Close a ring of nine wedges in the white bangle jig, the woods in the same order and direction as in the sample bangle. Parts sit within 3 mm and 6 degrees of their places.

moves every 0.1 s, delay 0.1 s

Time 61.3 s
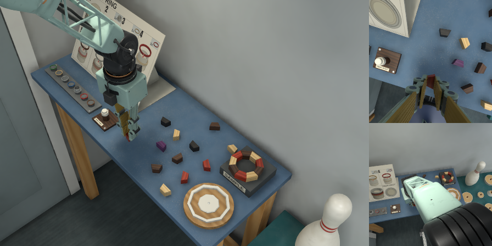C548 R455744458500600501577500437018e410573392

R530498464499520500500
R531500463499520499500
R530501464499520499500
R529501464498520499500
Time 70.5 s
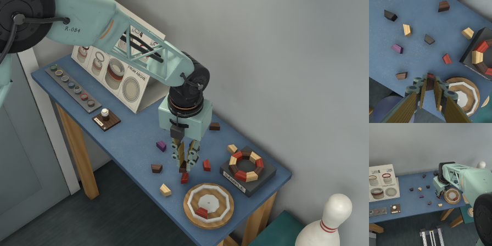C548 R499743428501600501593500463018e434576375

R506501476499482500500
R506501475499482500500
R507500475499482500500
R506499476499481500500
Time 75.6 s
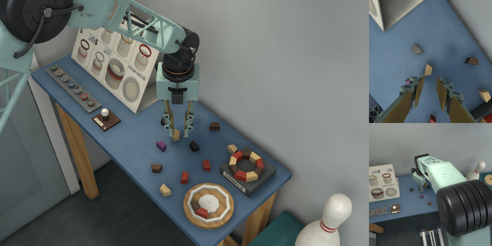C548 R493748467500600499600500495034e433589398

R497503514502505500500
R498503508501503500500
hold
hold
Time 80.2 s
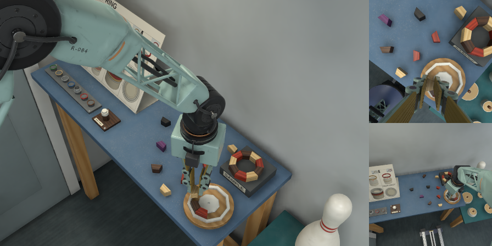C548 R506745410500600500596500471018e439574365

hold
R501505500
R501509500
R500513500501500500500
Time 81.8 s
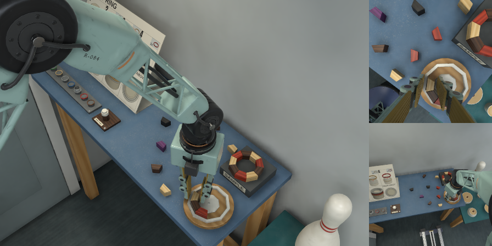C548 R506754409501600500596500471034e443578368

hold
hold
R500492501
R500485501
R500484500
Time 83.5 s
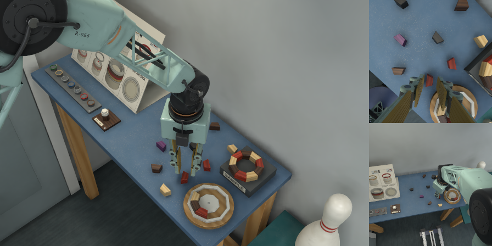C548 R499750430501600500598499481034e437579378

R499512499
R499515500
R500513500
R500510500
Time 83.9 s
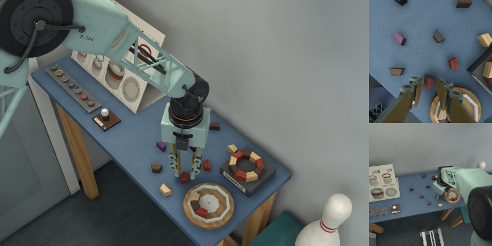C548 R499754429501600500598499481034e438581379

R500507500
hold
hold
R500500500500500500481
hold
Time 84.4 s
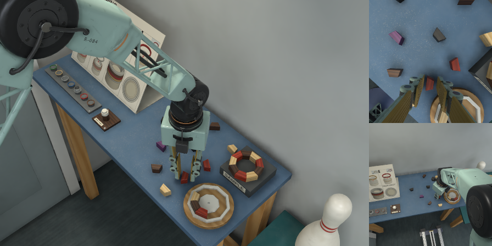C548 R499757429501600500598499481034e440582381

hold
hold
R500499500
R500492500
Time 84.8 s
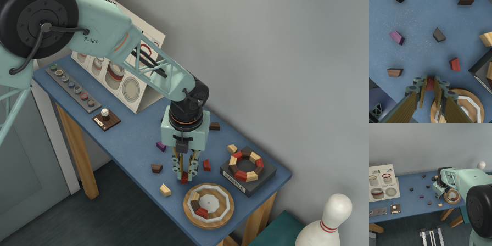C548 R499757429501600500598499481018e440582381

R500483500500500500495
R502475497500505500500
R504474494500511500500
R508479490500516501500
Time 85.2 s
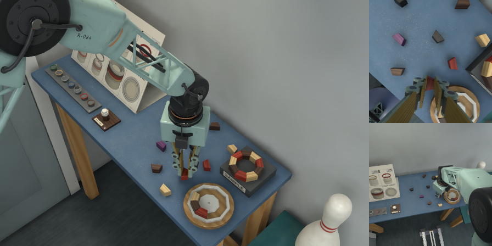C548 R499751429501600500598499479018e437579378

R511485488500518501500
R514493486500519501500
R514497485499519500500
R514499484499519500500
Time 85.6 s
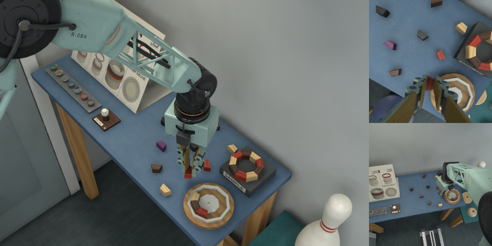C548 R503744424500600500589500455018e437576373

R513499485499519499500
R512499485500520499500
R510500487500519499500
R508502489499518500500
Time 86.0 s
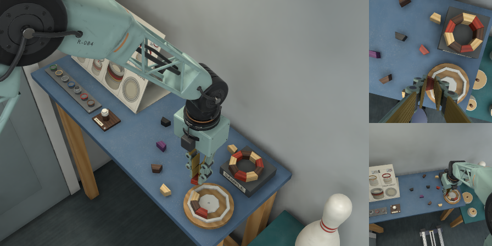C548 R508743418500600500573500432018e440576369

R506503492499515500500
R504503495499511500500
R502502498500507499500
hold
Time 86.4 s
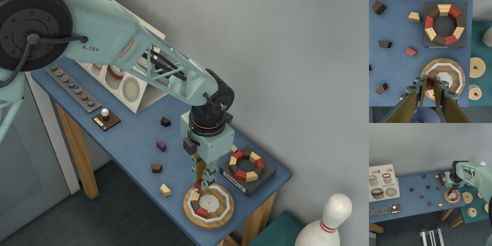C548 R511744415500600499557500418018e442577368

hold
hold
R499505500
R499510500
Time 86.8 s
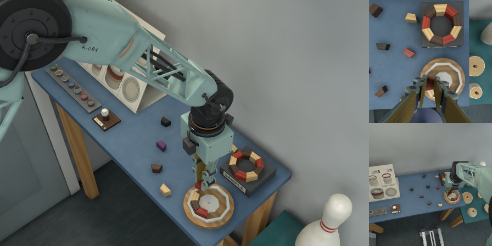C548 R511745415501600500554499416018e441577368

R499514500
R500513500
R501511500
R501510500
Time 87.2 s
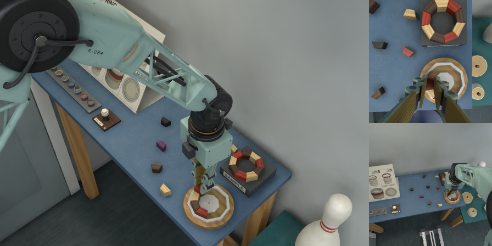C548 R511749415501600499554499416018e444579369

R500508500
R500506500
R500503500
R500502500500500500516
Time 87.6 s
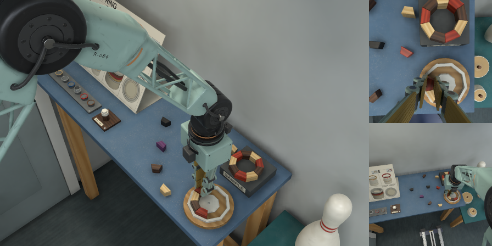C548 R511753415501600500554499416018e445581370

hold
hold
hold
hold
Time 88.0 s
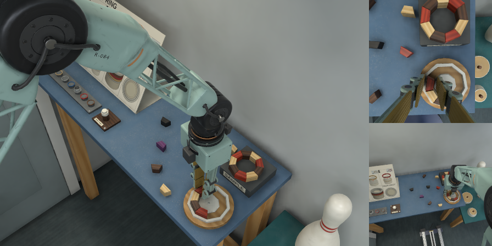C548 R511753415501600500554499416034e446581371

hold
R500492500
R498485502500501500500
R491482506500505500500
R483487512500511501500
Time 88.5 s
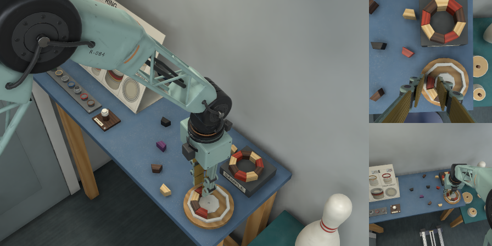C548 R511749415501600500553499415034e444579370

R473491518500516501500
R466495522500518500500
R460499527500519500500
R458500528500520501500
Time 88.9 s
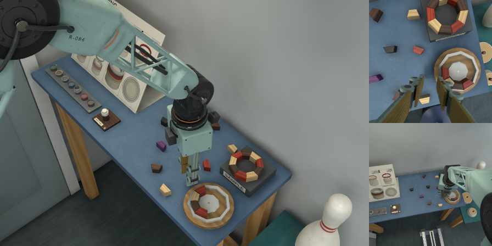C548 R499746423501600500532499405034e436576372

R459502526500520501500
R462503523500519501500
R470506517501517501500
R479507513501516502500
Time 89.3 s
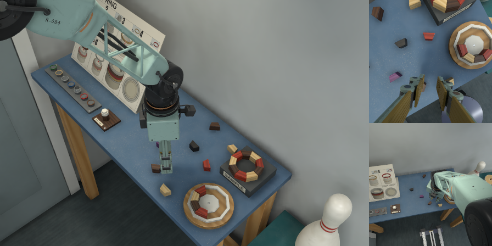C548 R482747433502600499504499400034e427573379

R488507508501512502500
R493505505501507502500
hold
hold
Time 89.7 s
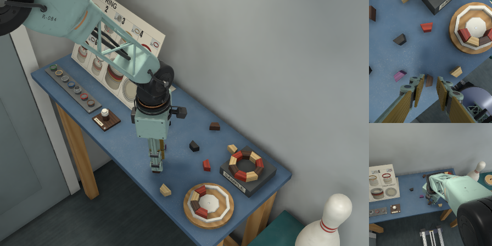C548 R477749436500600499489499401034e425574382

hold
R500506500500500500500
R500513500
R500516501
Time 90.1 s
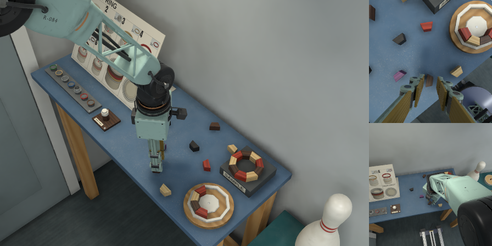C548 R477751436500600499489499401034e425574382

R501514501
R500510501
R500508501
hold
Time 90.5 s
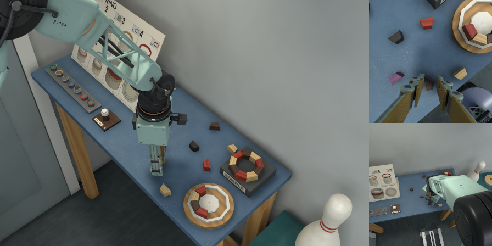C548 R477756437500600499490499401034e428578385

R500501500
R500500500500500500481
hold
R500500500
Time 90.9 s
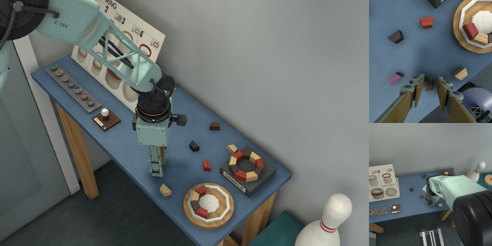C548 R477757437500600499490499401032e428578385

hold
R500499500
R501492500
R502484500500500500495
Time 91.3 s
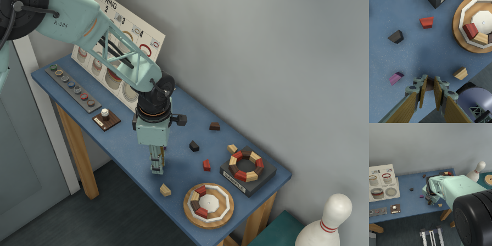C548 R477757437500600499490499401018e428578385

R508476496
R516474492
R526477486
R533485481
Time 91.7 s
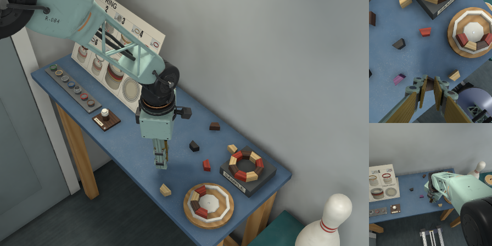C548 R482747435500600500490500401018e426574381

R538493478500501500500
R541497477
R543499477
R543501477499501499500
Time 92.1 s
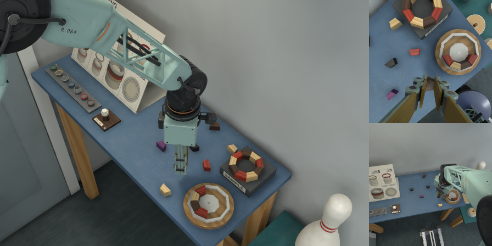C548 R498744426499600500489500401018e433574374

R540500479
R536500482
R528502486
R520503490
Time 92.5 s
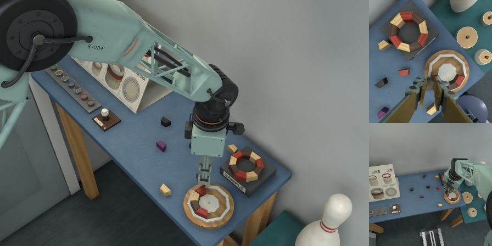C548 R514744418498600500488500401018e443578369

R511502494
R505502497
R502502498
hold
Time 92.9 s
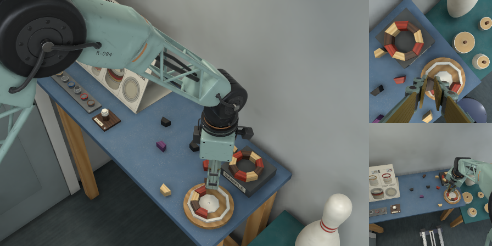C548 R518745415500600500488500401018e446580368

hold
hold
R501505501
R501509501
R501513500
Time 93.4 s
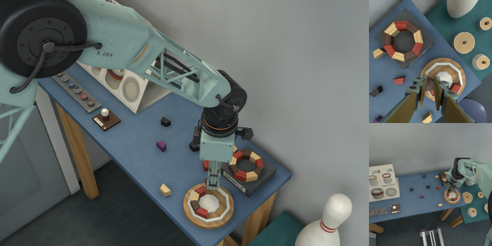C548 R518746415500600499488499401018e446580368

R500513499
R500512499
R500511500
R500508500
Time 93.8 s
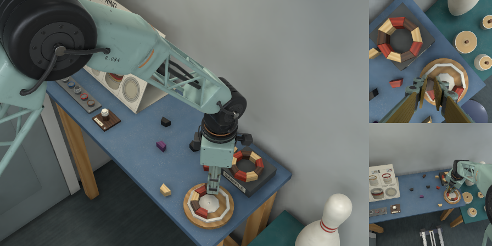C548 R518751415500600499488499401018e449583370

R501506500
R500503500
R500502501500500500516
hold
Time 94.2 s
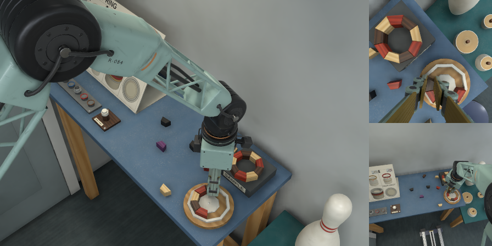C548 R519753415500600499488499401018e450584371

hold
hold
hold
hold
R500492499
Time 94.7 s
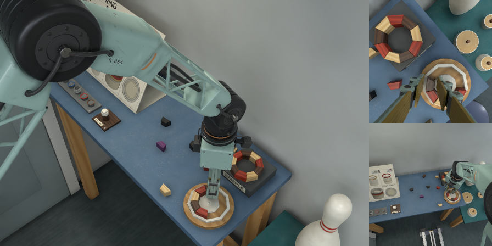C548 R519754416500600499488499401034e450584371

R499485500500501500500
R493485500500505500500
R486492500500510500500
R478497499500514500500
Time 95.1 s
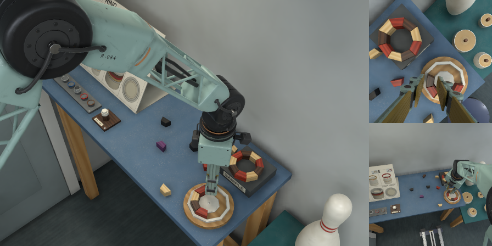C548 R517749415500600499483499401034e447582369

R471499499500516500500
R466501501500517500500
R465500501500517501500
R464499501500517501500
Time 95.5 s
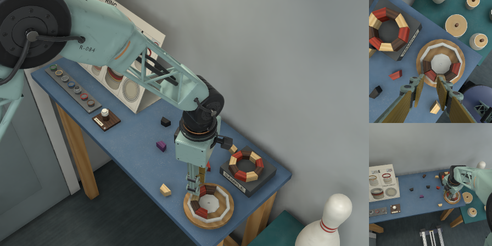C548 R505749415501600500461500408034e441577369

R465500501500517501500
R466500501499517501500
R471500500499517502500
R478501501500515502500
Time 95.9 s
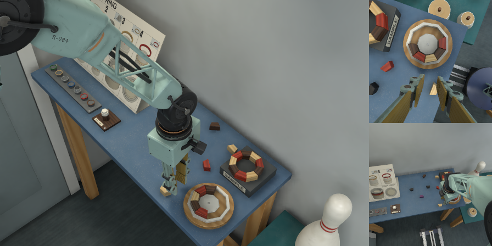C548 R490749416501600499439500421034e433572370

R484502501500513501500
R489504500500510501500
R494503501500506501500
R498501500
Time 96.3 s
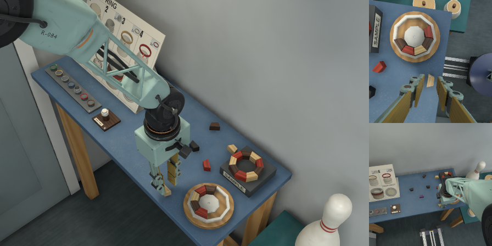C548 R484750416501600499426500433034e429571370

hold
R500500500500500501500
hold
R500501500
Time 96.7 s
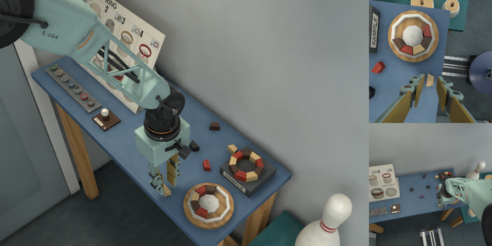C548 R484750416500600499425499433034e429571371

R499506500
R500511500
R500515500
R501513499
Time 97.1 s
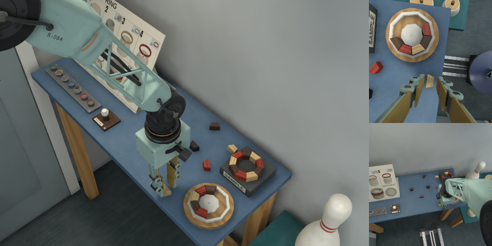C548 R484753416499600499425499433034e431572372

R500510499
R500507500
hold
R501501500
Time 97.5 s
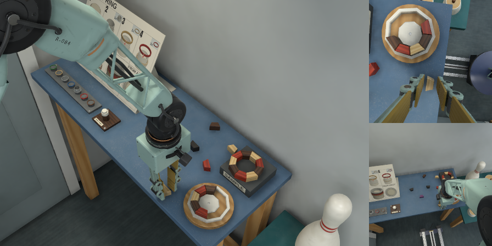C548 R484757416499600499425499433034e433574373

hold
R500500500500500500481
hold
hold
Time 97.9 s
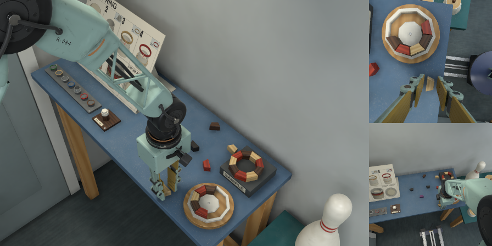C548 R484757416499600499425499433034e433574373

hold
hold
hold
R500496500500500500495
R501488500
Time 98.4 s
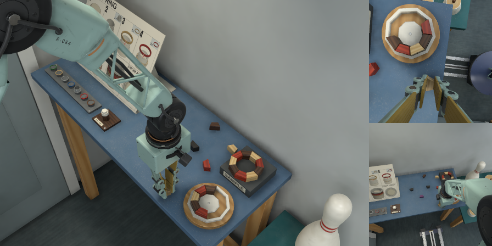C548 R484757416499600499425499433018e433574374

R506479499
R514473497
R526474496
R537480495
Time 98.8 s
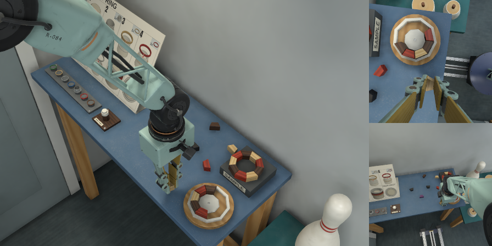C548 R488748415500600500426500433018e431571370

R546489495
R551494494
R551498494500499499500
R548501494
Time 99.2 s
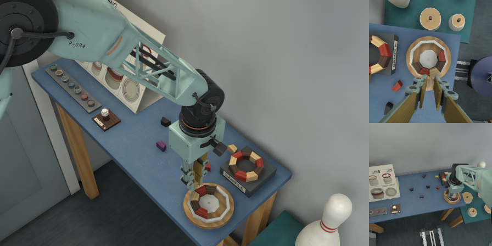C548 R507743413498600499426498433018e438574366

R540503495
R530504496
R520504497500499497500
R512504498
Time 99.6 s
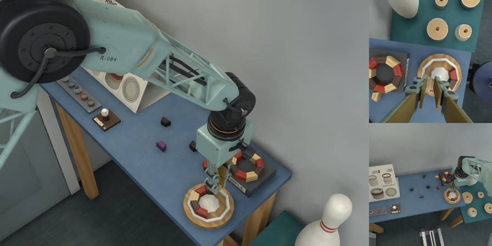C548 R522743412498600500426498433018e447580366

R506503499
hold
hold
hold
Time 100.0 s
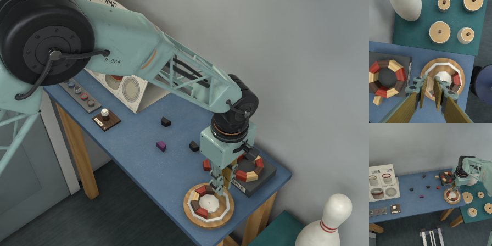C548 R524744411500600500427499432018e449581366

R500505500
R500510500
R500513500
R500513501
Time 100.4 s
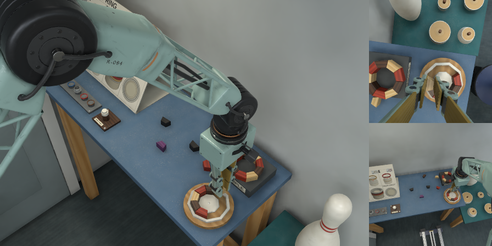C548 R524747411499600499427499432018e450582366

R500513500
R501513500
R501509499
R500506500
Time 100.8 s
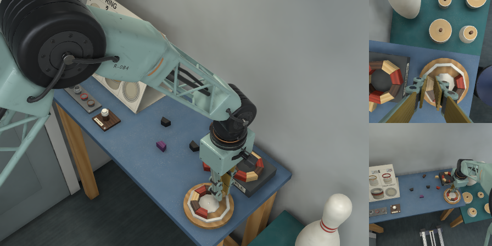C548 R524752411499600499427499432018e452585368

hold
R500501500500500500516
hold
hold
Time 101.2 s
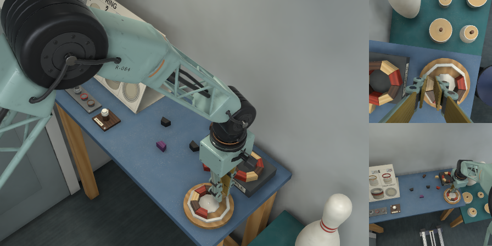C548 R524753411499600499427499432021e453585368

hold
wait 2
R500492500
R499485502500501500500
R497482508500505500500
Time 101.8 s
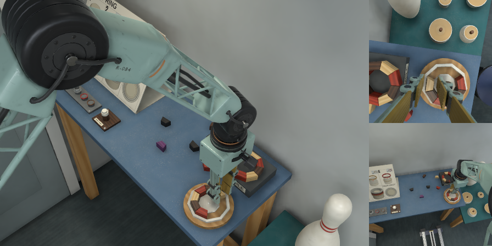C548 R524753411499600499427499432034e453585368

R495486515500509500500
R493492523500513500500
R491495529500515500500
R489499535500516500500
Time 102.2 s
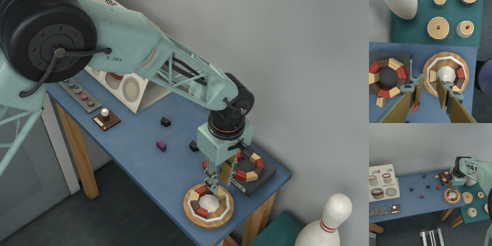C548 R522746417500600500419500441034e449583369

R488499537500516500500
R489499535500516500500
R491500530501515500500
R494502522501514500500
